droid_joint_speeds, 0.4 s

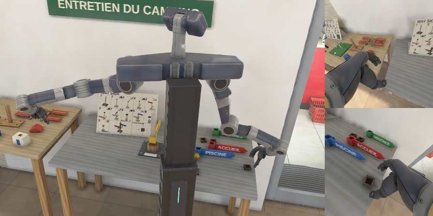R joints 87 24 28 46 21 -95 -97, 126 -516 806, 7 37 -93, 98 -18 0, 80, tips 15 0 125, 24 94 125, 6 94 125, -10 40 66, -22 39 60. L joints 61 71 80 38 -29 -95 -71, 315 683 1039, 15 -40 -90, -94 -35 0, 56, tips 15 -12 125, 24 -82 125, 6 -83 125, -10 -40 66, -21 -40 59. Torso joints 744. Base. Camera -1229 253 1938, 87 -13 -48, -13 -99 3

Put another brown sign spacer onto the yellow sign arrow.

[0.02, -0.01, 0.00, -0.13, -0.01, 0.11, -0.06, 0.27, 0.000, 0.009, 0.000, 0.000, -0.016, 0.000, 0.000, -0.010, 0.001, 0.000, 0.000, 0.000, 0.000, 0.000, 0.000, 0.00, 0.00, 0.00, 0.00, 0.00, 0.00, 0.00, 0.42, 0.000, 0.000, 0.000, 0.000, 0.000, 0.000, 0.000, 0.000, 0.000, 0.000, 0.000, 0.000, 0.000, 0.000, 0.000, 0.000, 0.000, 0.000, 0.000]
